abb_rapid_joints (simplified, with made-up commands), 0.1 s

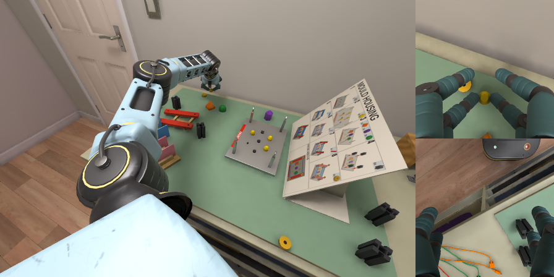R joints -23 130 43 126 127 -79 -35, 358 -201 194, 0 0 -100, 0 100 0, 112, tips 19 -66 131, 19 66 131, -19 66 131, -19 -66 131. L joints 102 67 -118 48 -101 47 -48, 564 722 88, 41 50 -77, 77 -64 0, 24, tips 19 20 131, 19 -20 131, -19 -15 132, -19 14 132. Torso joints 598. Base. Head 56 45. Camera 98 68 501, 40 58 -71, 83 -56 0
T_ROB_R: MoveAbsJ [-22.6,129.6,42.7,125.8,127.2,-79.5,-35.5], v10, fine, tool0;
T_ROB_R: g_MoveTo 111.7;
T_ROB_R: Set_thumb [18.6,-65.9,131.2];
T_ROB_R: Set_index [18.6,65.7,131.2];
T_ROB_R: Set_middle [-18.6,65.7,131.2];
T_ROB_R: Set_ring [-18.6,-65.7,131.2];
T_ROB_L: MoveAbsJ [102.2,66.8,-118.3,48.4,-100.8,47.4,-48.4], v10, fine, tool0;
T_ROB_L: g_MoveTo 24.3;
T_ROB_L: Set_thumb [18.6,20.3,131.0];
T_ROB_L: Set_index [18.6,-20.2,131.2];
T_ROB_L: Set_middle [-18.6,-14.9,132.2];
T_ROB_L: Set_ring [-18.6,14.5,132.4];
Set_torso [598.0];
Set_base [0.0,0.0,0.0];
Set_head [55.8,45.0];

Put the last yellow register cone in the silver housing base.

T_ROB_R: MoveAbsJ [-22.7,129.7,42.6,125.8,127.2,-79.4,-35.5], v10, fine, tool0;
T_ROB_L: MoveAbsJ [102.8,67.3,-117.6,48.9,-101.5,48.4,-48.5], v80, fine, tool0;
T_ROB_L: g_MoveTo 24.5;
T_ROB_L: Set_thumb [18.6,20.1,131.6];
T_ROB_L: Set_index [18.6,-20.4,131.4];
T_ROB_L: Set_middle [-18.6,-6.2,129.3];
T_ROB_L: Set_ring [-18.6,5.9,129.5];
